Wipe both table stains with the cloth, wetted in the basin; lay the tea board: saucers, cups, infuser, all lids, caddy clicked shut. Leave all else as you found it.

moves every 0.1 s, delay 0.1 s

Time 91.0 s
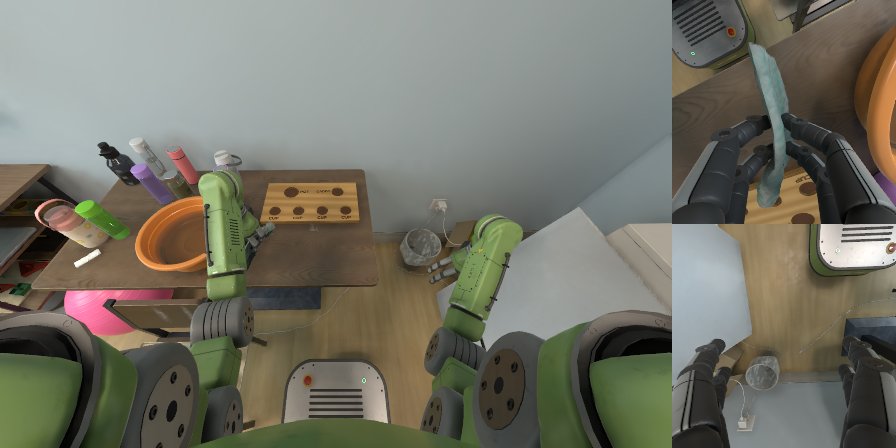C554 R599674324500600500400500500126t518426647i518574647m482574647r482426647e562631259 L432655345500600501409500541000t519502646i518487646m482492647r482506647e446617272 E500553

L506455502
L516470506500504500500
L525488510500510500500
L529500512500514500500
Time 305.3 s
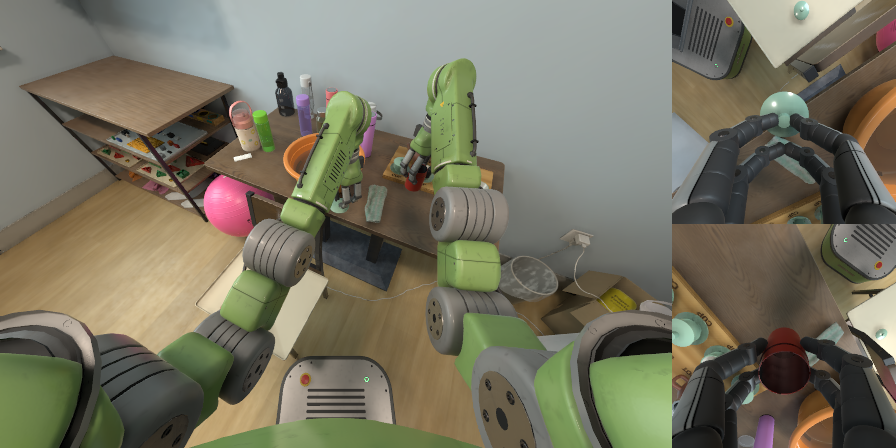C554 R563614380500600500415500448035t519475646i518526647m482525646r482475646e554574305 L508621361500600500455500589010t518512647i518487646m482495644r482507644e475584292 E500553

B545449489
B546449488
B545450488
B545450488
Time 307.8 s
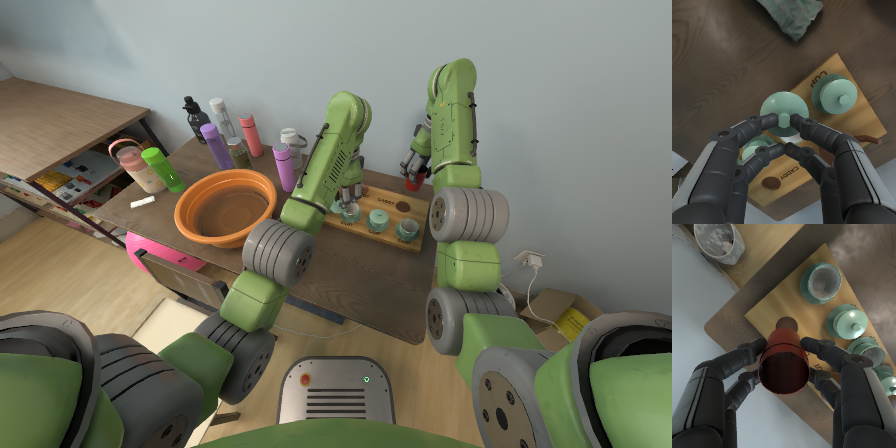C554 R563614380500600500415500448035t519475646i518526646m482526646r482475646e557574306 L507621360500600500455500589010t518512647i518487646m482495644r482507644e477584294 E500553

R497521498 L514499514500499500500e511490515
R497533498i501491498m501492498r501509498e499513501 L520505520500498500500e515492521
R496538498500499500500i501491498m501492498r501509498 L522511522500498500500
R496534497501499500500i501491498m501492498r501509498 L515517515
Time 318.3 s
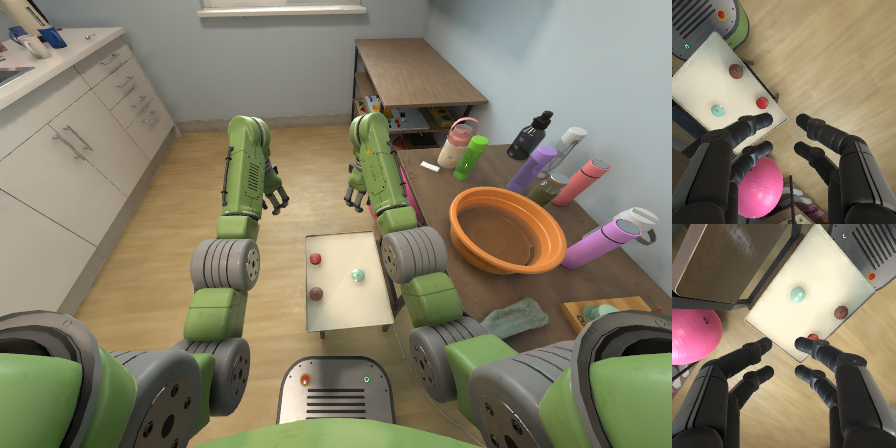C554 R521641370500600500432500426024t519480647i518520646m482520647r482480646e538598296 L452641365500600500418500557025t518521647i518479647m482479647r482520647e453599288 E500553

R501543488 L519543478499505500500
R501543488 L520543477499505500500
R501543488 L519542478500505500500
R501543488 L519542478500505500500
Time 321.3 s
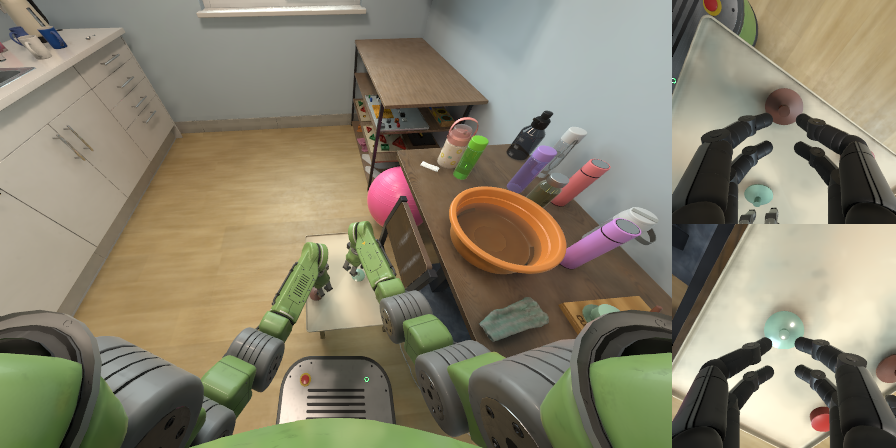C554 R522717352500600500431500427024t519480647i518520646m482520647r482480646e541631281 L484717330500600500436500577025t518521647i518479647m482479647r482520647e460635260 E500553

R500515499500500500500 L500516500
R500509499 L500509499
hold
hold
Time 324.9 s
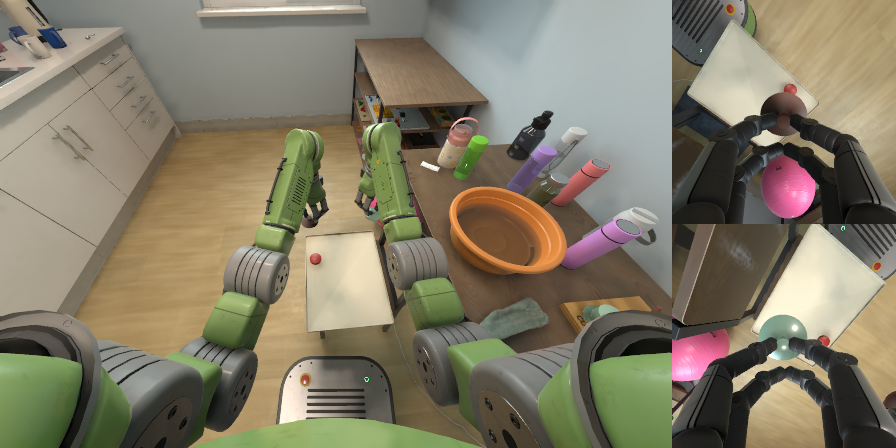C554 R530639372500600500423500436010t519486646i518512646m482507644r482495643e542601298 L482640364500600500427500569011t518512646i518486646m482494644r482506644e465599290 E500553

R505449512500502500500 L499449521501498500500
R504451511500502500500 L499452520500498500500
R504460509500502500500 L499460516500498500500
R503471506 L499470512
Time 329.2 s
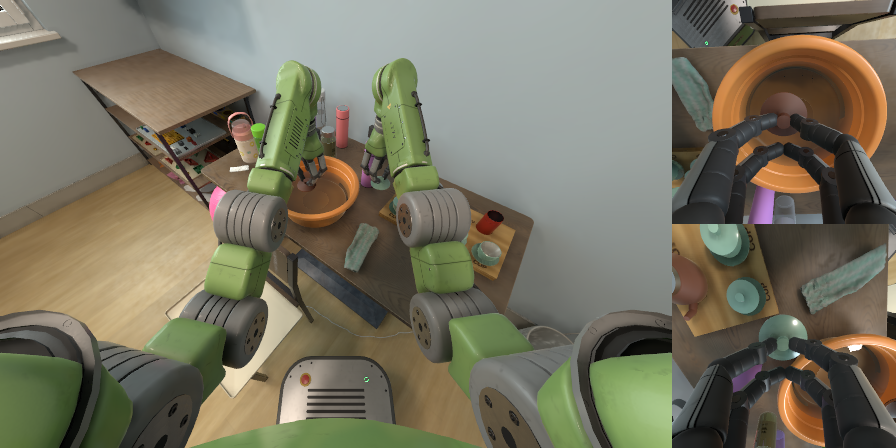C554 R532613379500600500421500438010t519486646i518512646m482507644r482495643e541575306 L481614376500600500425500566011t518512646i518486646m482494644r482506644e465575303 E500553

B506494439
B506493433
B506493428
B507493424
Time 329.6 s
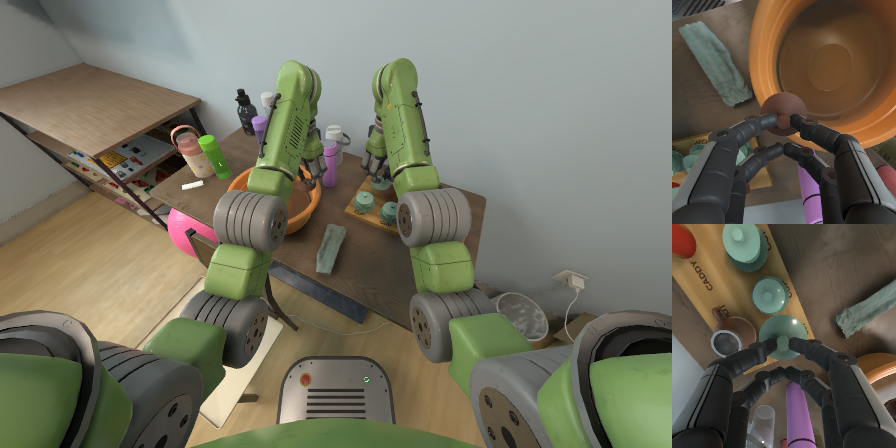C554 R532614378500600499421500438010t519486646i518512646m482507644r482495643e542575305 L481614376500600500425500566011t518512646i518486646m482494644r482506644e466575303 E500553

B507493422
B507492422
B507492423
B507493424
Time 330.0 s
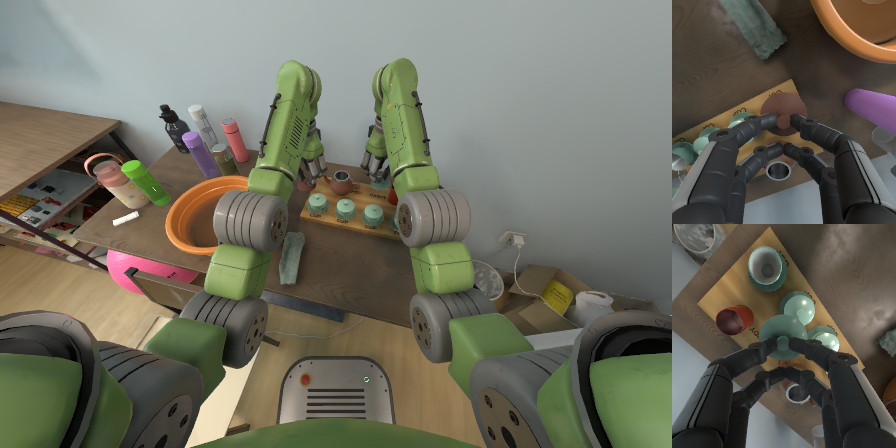C554 R532613378500600499421499438010t519486646i518512646m482507644r482495643e539575306 L481614376500600500425500566011t518512646i518486646m482494644r482506644e463575302 E500553

B506493430
B505493435
B505494442
B504496450
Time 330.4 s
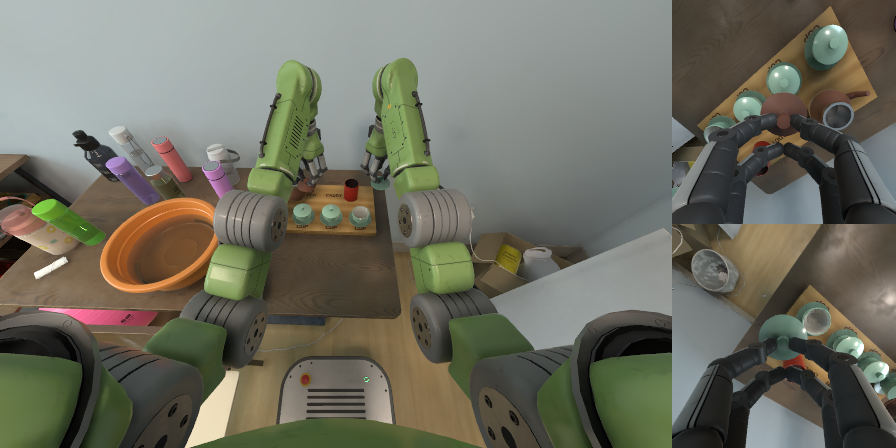C554 R532613378499600500421499438010t519486646i518512646m482507644r482495643e542575305 L481614376500600500425500566011t518512646i518486646m482494644r482506644e466575303 E500553

B504497460
B503497469
B502498480
B501499491
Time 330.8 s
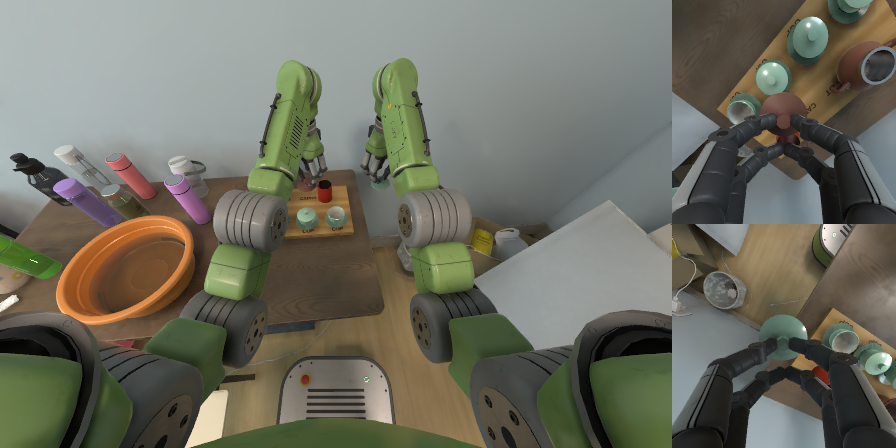C554 R532614378500600500421499438010t519486646i518512646m482507644r482495643e541575306 L481614376500600500425500566011t518512646i518486646m482494644r482506644e465575303 E500553

hold
hold
hold
hold
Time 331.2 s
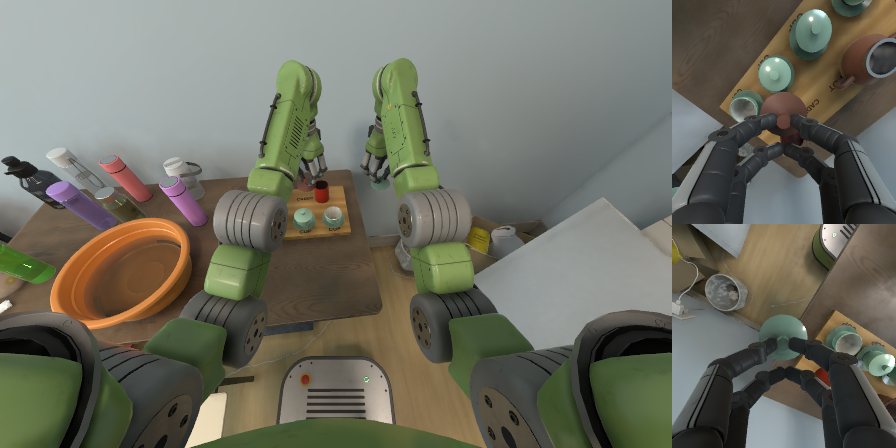C554 R532613379500600500421500438010t519486646i518512646m482507644r482495643e542575306 L481614376500600500425500566011t518512646i518486646m482494644r482506644e466575303 E500553

hold
R490502495500498500500 L489501502500497500500
R478505491501496500500 L476503505500494500500
R465508488501494499500 L464505509500492500500
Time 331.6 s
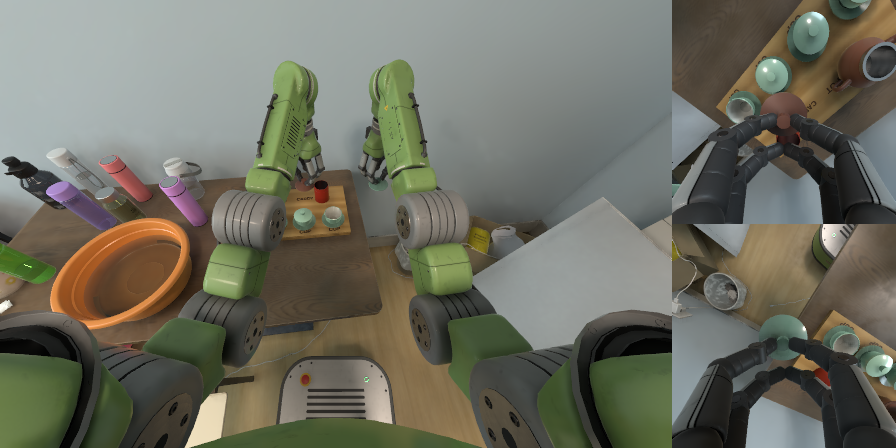C554 R527615377500600500423500436010t519486646i518512646m482507644r482495643e540577304 L476615377500600500422500563011t518512646i518486646m482494644r482506644e463576304 E500553

R456510486500492500500 L455506512500490500500
R452512484500491500500 L450507513500488500500
R451514484500490500500 L449507514500488500500
R455516485500491500500 L452508513500488500500
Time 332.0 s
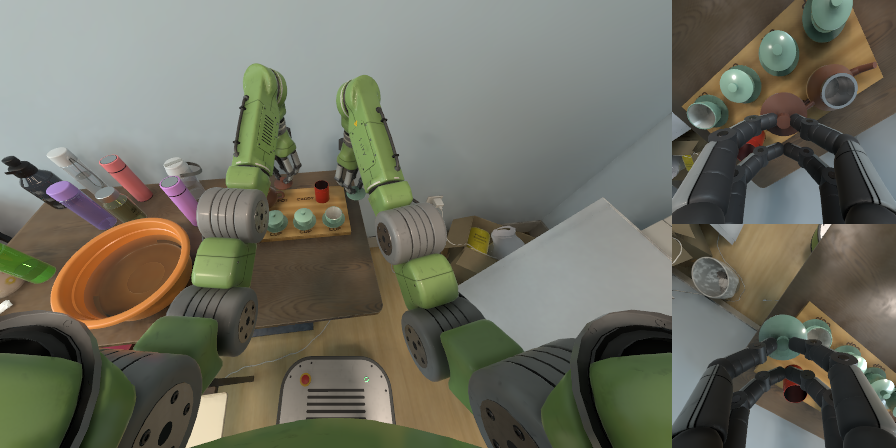C554 R510619372501600500431501428010t519486646i518512646m482507644r482495643e534580301 L459617383500600499414500551011t518512646i518486646m482494644r482506644e457577308 E500553

R462518486500492501500 L456508512501489500500
R475521490500494501500e489512496 L465508509501491501500
R487521494e495508497 L475507506501494501500
R496512497500499500500e498505500 L488503502501497500500e494502504
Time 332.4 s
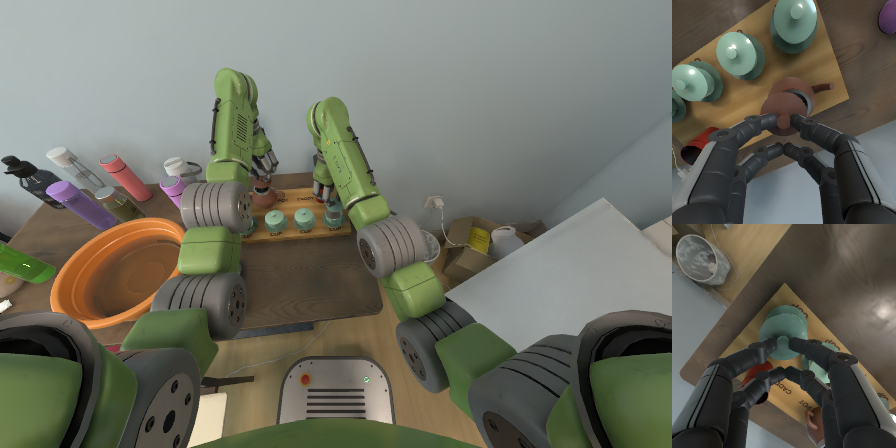C554 R496629367500600500439500421010t519486646i518512646m482507644r482495643e526586298 L440622388500600500407501537011t518512646i518486646m482494644r482506644e447578313 E500553

Le498498502
R501498499500500501500 L501498498
L501499498500500501500
hold
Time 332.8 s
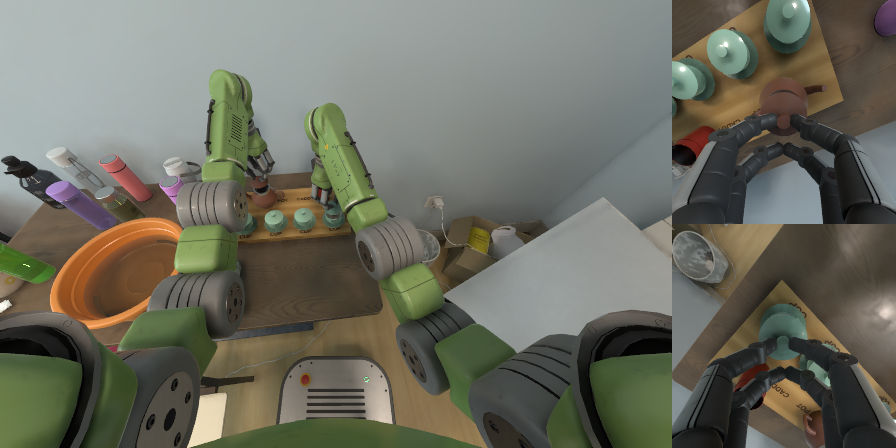C554 R495630367500600500439500421010t519486646i518512646m482507644r482495643e526587298 L439622388501600500407501536011t518512646i518486646m482494644r482506644e446578313 E500553

hold
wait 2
R502499498 L502499498
L502498498
R502499499 L502498498
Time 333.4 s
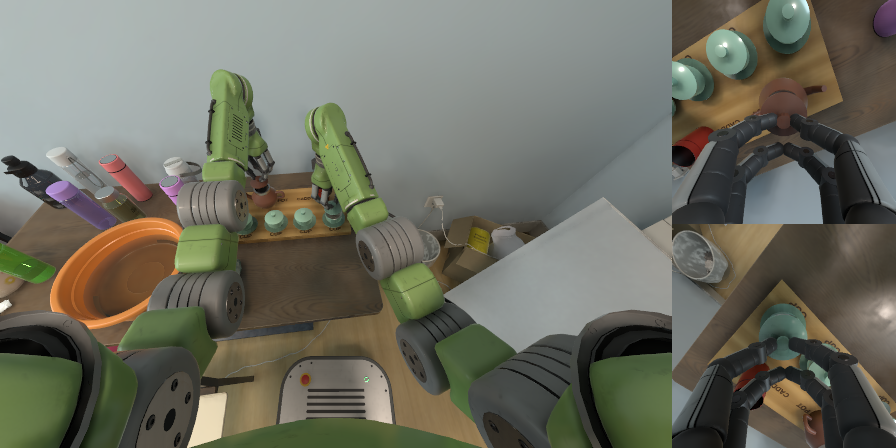C554 R495630367500600500439500421010t519486646i518512646m482507644r482495643e526587298 L439622388500600500407500536011t518512646i518486646m482494644r482506644e446578313 E500553

hold
hold
hold
R500507498 L500507498
R500514498 L500514498
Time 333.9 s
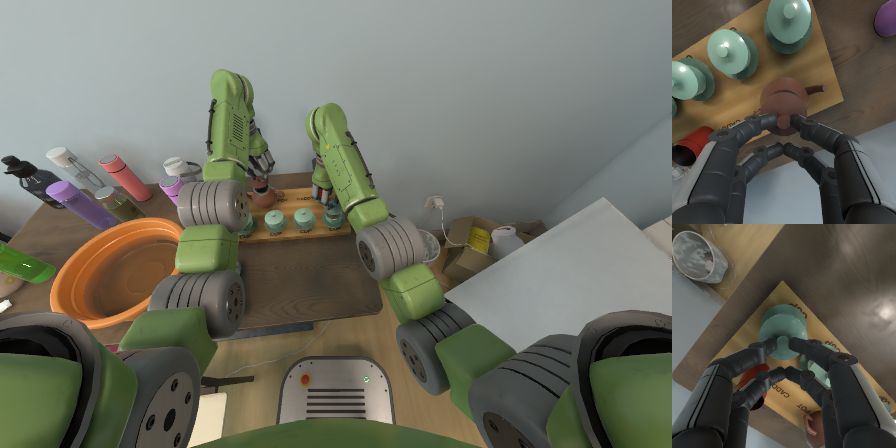C554 R496630367500600500439500421010t519486646i518512646m482507644r482495643e526587298 L439622388500600500407500536011t518512646i518486646m482494644r482506644e446578313 E500553

R500515498 L500514499
R501510499t500507497i500490496m500495498r500505498 L500510499t500494498i500511496m500504499r500496499
R501505499t500502499i500496499m500498499r500502499 L501505498t500498500i500504499m500501500r500499500
Rt500499500i500501500m500501500r500499500 L501501498t500501500i500499500m500499500r500501500
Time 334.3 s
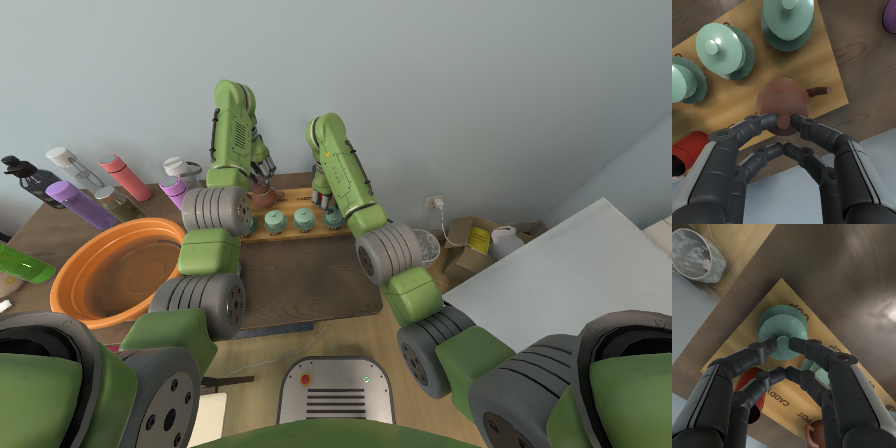C554 R495636367500600500439500421010t519486646i518512646m482507644r482495644e526592298 L439628388500600500407500536011t518513647i518486646m482493644r482506644e446582313 E500553

R501499498t500499500r500499500 Li500499500
Rt500499500i500502500m500502500r500498500 Lt500502500i500498500m500498500r500502500
Rt500498500i500502500m500503500r500498500 Lt500502500i500498500m500497500r500503500
Rt500495500i500506500m500507501r500492501 Lt500506500i500494500m500493501r500508501
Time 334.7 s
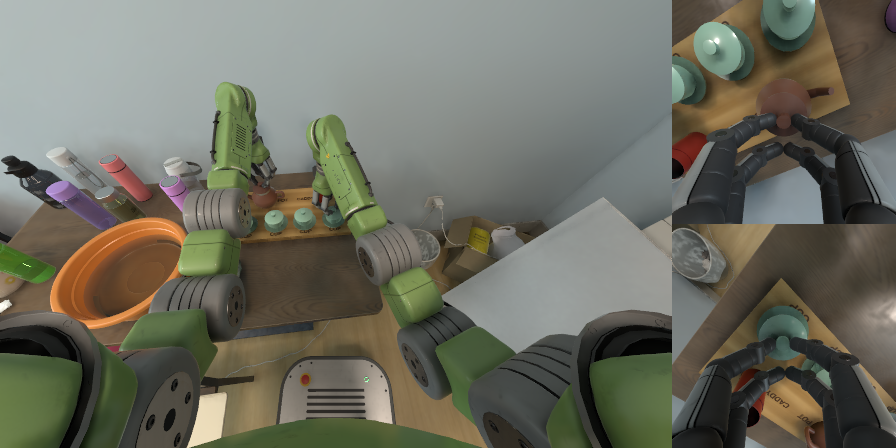C554 R495636367500600500439500421014t519484647i518514646m482509644r482493644e526592298 L439628388500600500407500536015t518515647i518484647m482492644r482508644e446582313 E500553

Rm500509502r500490502 Li500495500m500491502r500510502
Rm500508502r500490502 Li500497500m500491502r500509502
hold
Rm500503501r500496501 Lm500496501r500504501
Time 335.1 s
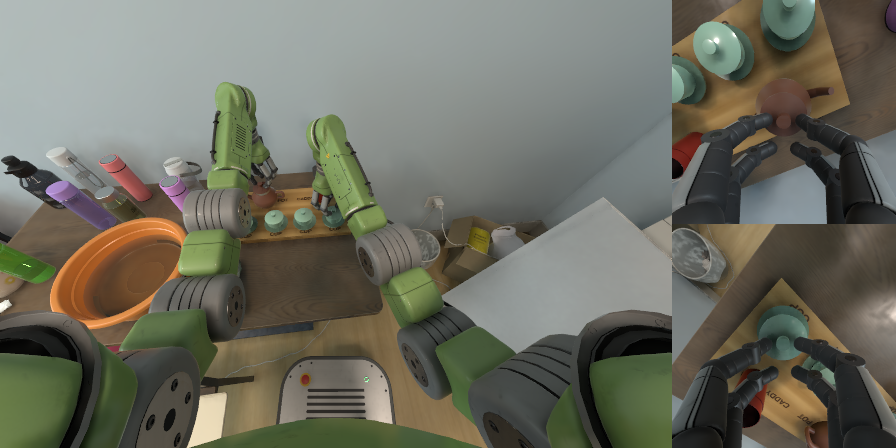C554 R495636367500600500439500421024t519479647i518519646m482517646r482484645e526592298 L439628388500600500407500536025t518520647i518479647m482483646r482517646e446582313 E500553

hold
hold
R501491499m500501500 L502491498m500499500
R503482499r500499500 L503483496t500503500i500498500m500497500r500503500
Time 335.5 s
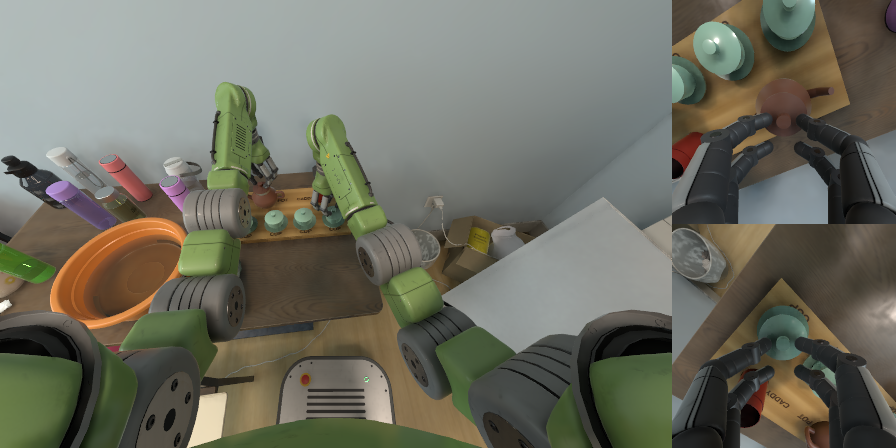C554 R495635366500600500439500421025t519479647i518520646m482520647r482480646e526591298 L439627388500600500407500536026t518520647i518479647m482480647r482520647e446581313 E500553

R511475500500502500500 L507478492501499500500t500508500i500492500m500492500r500508500
R521473500500504499500 L512477488t500509500i500491500m500490500r500509500
R529475500500506500500 L515478486r500507500
R533480501500506500500 L517480485t500503500m500496500
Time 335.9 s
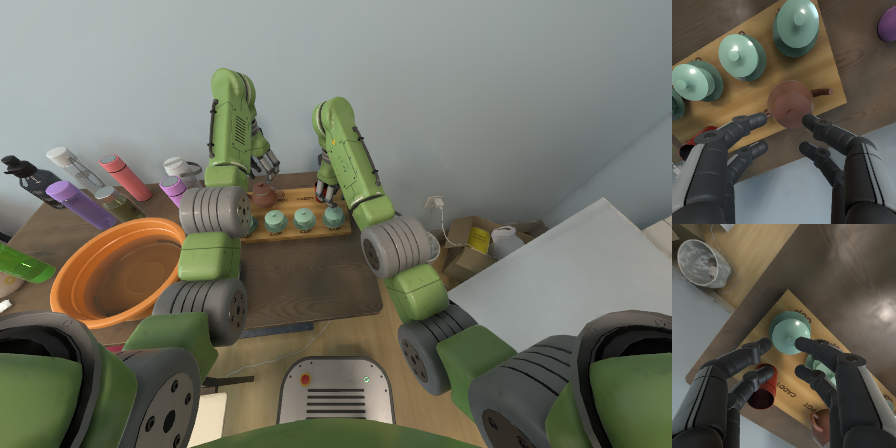C554 R503624367500600500435500424025t519479647i518520646m482520647r482480646e530584298 L443618385500600501406500535043t518529647i518471647m482471647r482529647e448578310 E500553

R529486501500505500500 L516484485
R521491500500504500500 L513488488499499500500
R512495499 L508493492
hold
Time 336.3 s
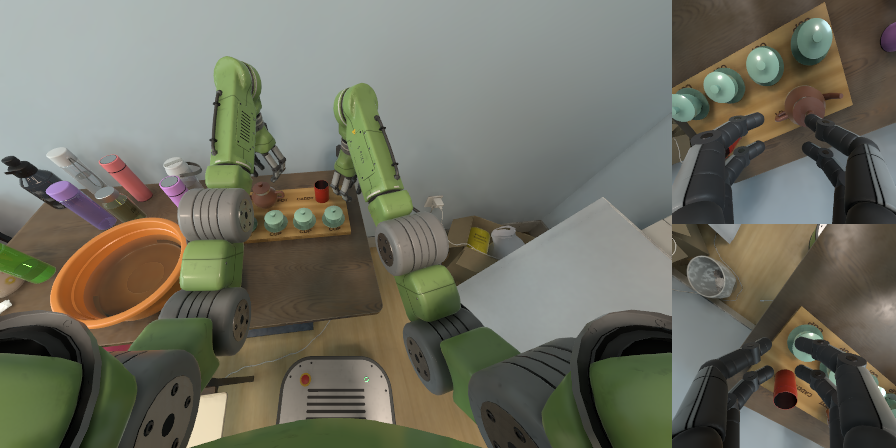C554 R512620368500600500431500428025t519479647i518520646m482520647r482480646e533582297 L448613380500600501406500534045t518530647i518470647m482470647r482530647e450576307 E500553

hold
hold
hold
hold
B499500503
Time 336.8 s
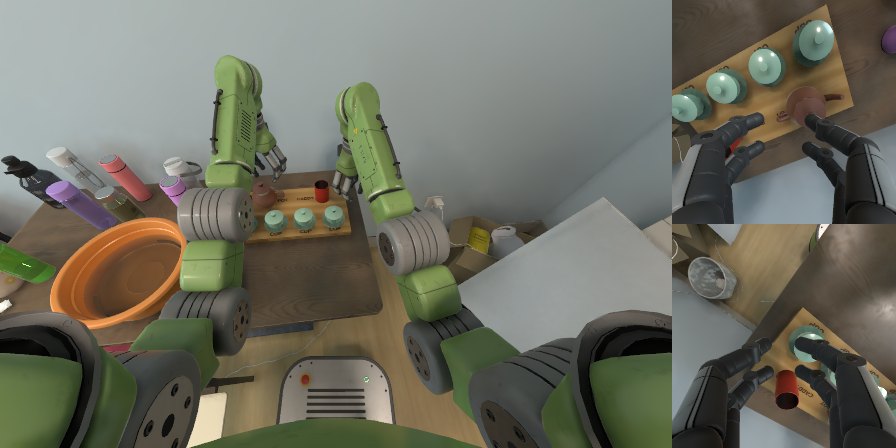C554 R512620368500600500431500428025t519479647i518520646m482520647r482480646e534581297 L449613380500600500406500534045t518530647i518470647m482470647r482530647e451575306 E500553

B495501512
B489501526
B483502540
B479503551
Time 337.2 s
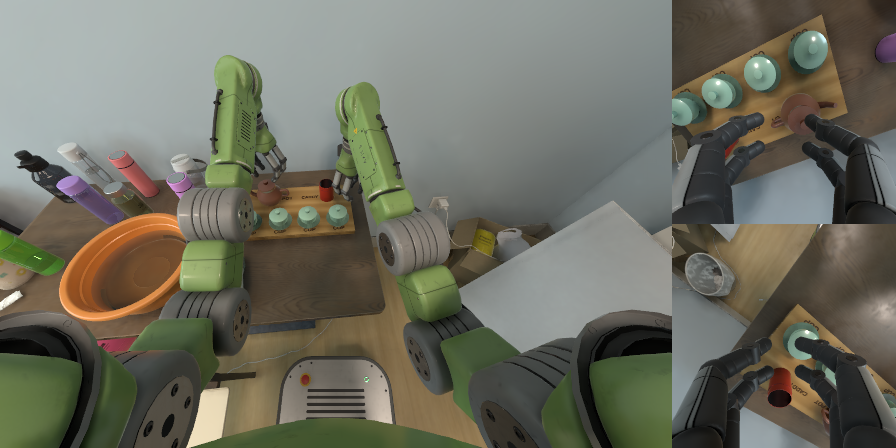C554 R512620367500600500431500428025t519479647i518520646m482520647r482480646e532581295 L448613379500600500406500534045t518530647i518470647m482470647r482530647e449575303 E500553

R499498497 B475503560
B472502567
B470502572
B470503574
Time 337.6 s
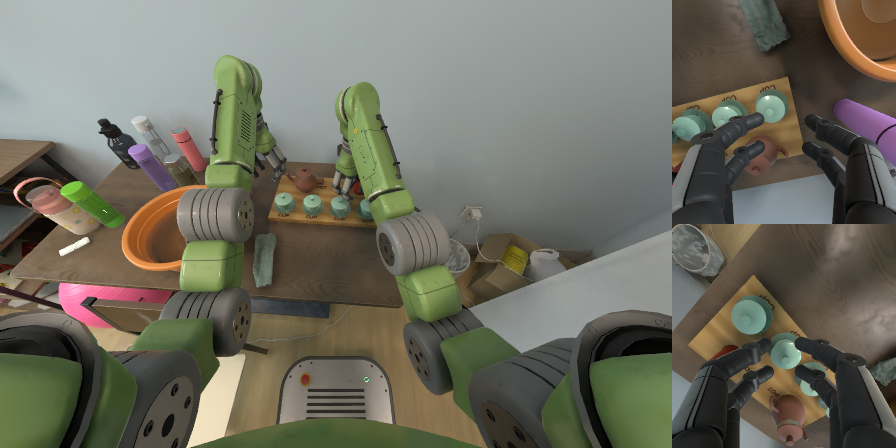C554 R512620368500600500431500428025t519479647i518520646m482520647r482480646e534581297 L449613380500600500406500534045t518530647i518470647m482470647r482530647e451575306 E500553

B470503573
B471503570
B473502565
B477502556
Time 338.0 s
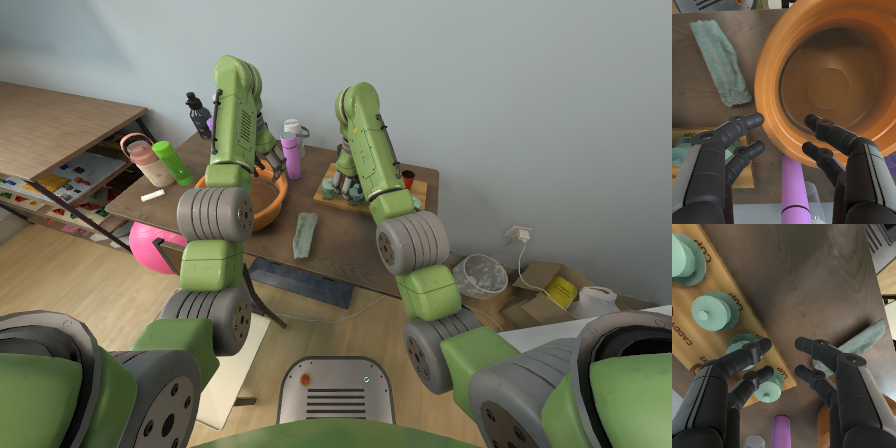C554 R512620368500600500431500428025t519479647i518520646m482520647r482480646e532581297 L449613380500600500406500534045t518530647i518470647m482470647r482530647e449575304 E500553

B481502547
B486502535
B492501521
hold
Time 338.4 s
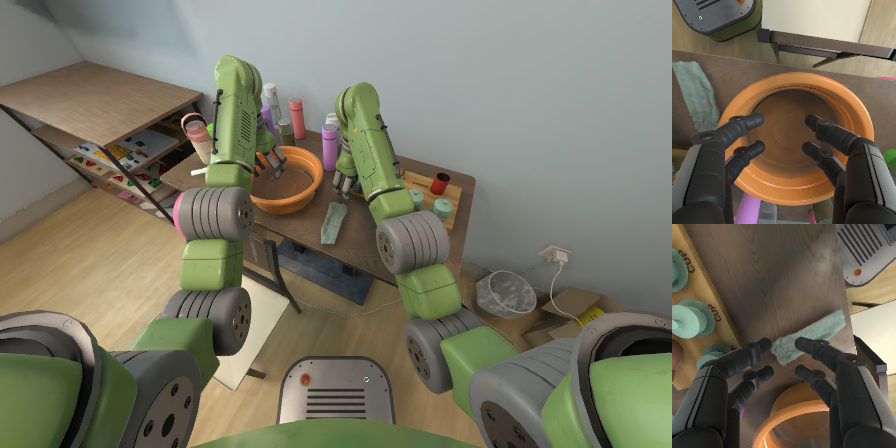C554 R513620368500600500431500428025t519479647i518520646m482520647r482480646e534581298 L449613380500600500406500534045t518530647i518470647m482470647r482530647e451575307 E500553

hold
hold
hold
hold
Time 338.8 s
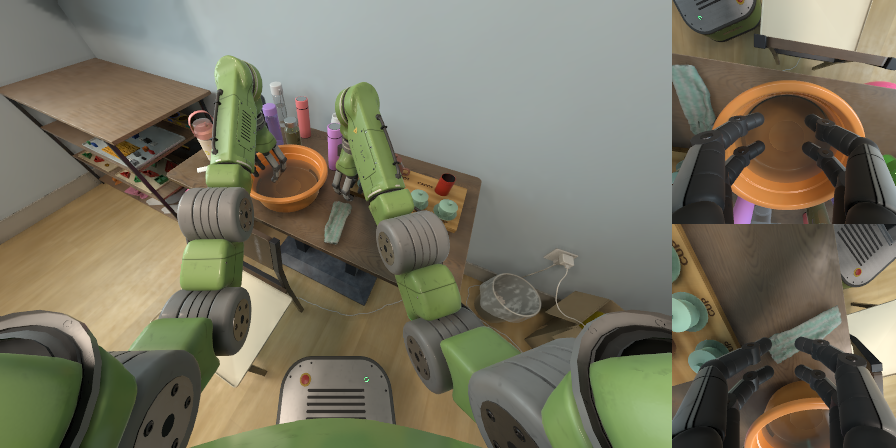C554 R512620368500600500431500428025t519479647i518520646m482520647r482480646e534581297 L449613380500600500406500534045t518530647i518470647m482470647r482530647e451575306 E500553

hold
hold
hold
hold
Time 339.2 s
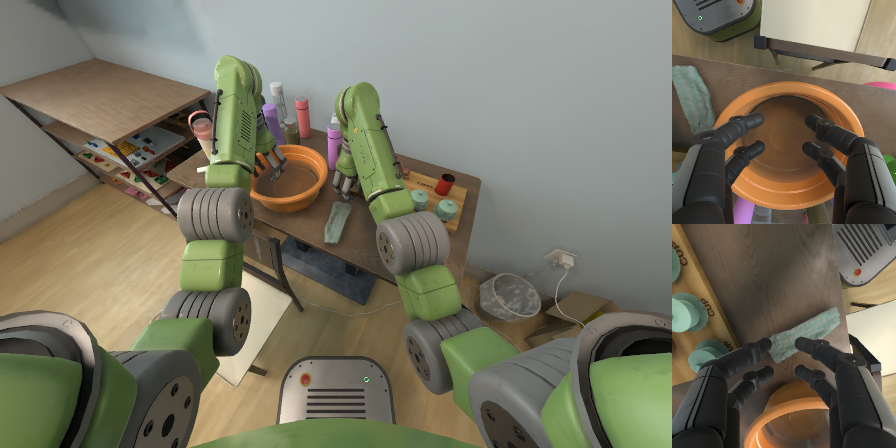C554 R512620368500600500431500428025t519479647i518520646m482520647r482480646e534581297 L449613380500600500406500534045t518530647i518470647m482470647r482530647e451575306 E500553

hold
L489499496500497500500
L476499493500494500500
L463500491500491500500
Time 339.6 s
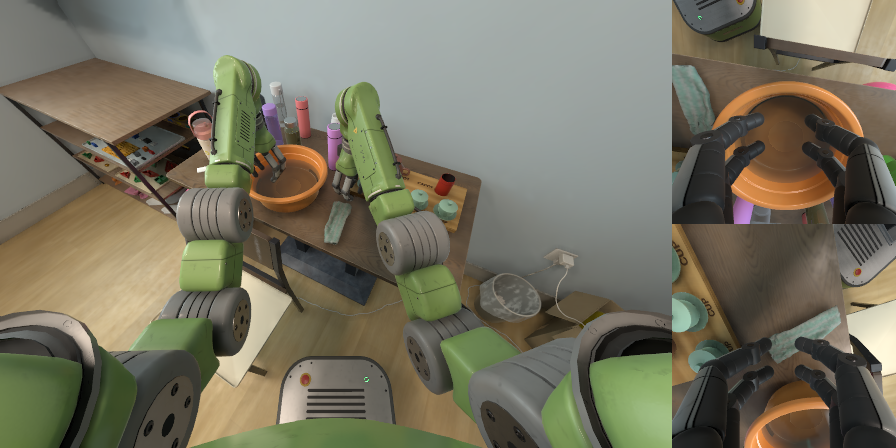C554 R512620368500600500431500428025t519479647i518520646m482520647r482480646e534581297 L447613379500600500405500532045t518530647i518470647m482470647r482530647e450575306 E500553

L454501488500489500500
L450504484500488500500
L451507480500488500500
L455512475500488500500
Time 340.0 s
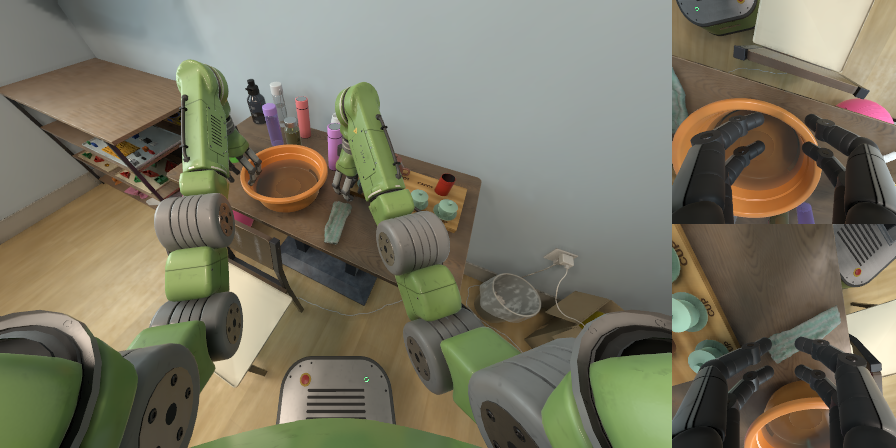C554 R512620368500600500431500428025t519479647i518520646m482520647r482480646e534581297 L425614374500600500401500515045t518530647i518470647m482470647r482530647e439578301 E500553

L459517471500487501500
L466523467499487501500e488520477
L472529464499487500500e492520473
L476533465500487500500e495521471
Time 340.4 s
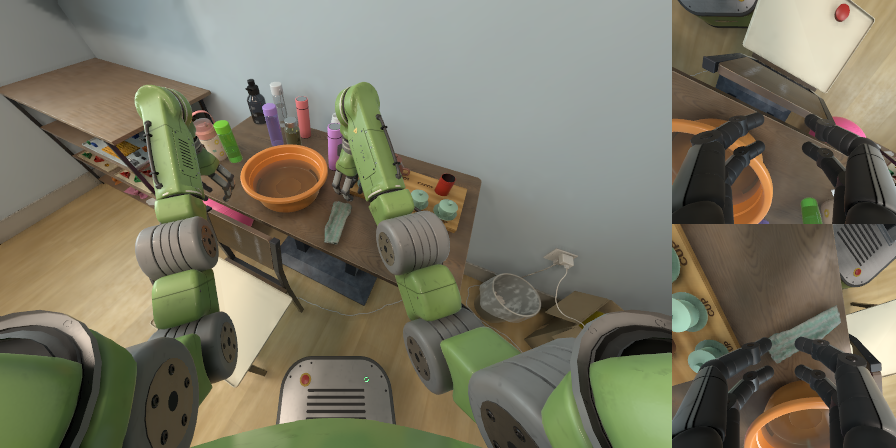C554 R512620368500600500431500428025t519479647i518520646m482520647r482480646e534581297 L409623361500600500400500496045t518530647i518470647m482470647r482530647e433587290 E500553

L477535466500488501500
L478536468499488501500
L478538469499487500500
L478539470500487500500
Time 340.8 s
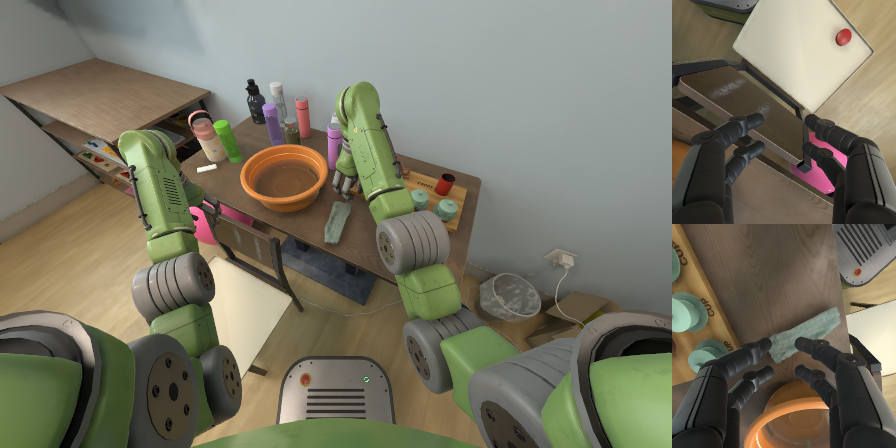C554 R512620368500600500431500428025t519479647i518520646m482520647r482480646e534581298 L398639346500600500403500477045t518530647i518470647m482470647r482530647e432599279 E500553

L478539470500487500500
L479540470499487500500
L479540471499488500500
L479540472500488501500
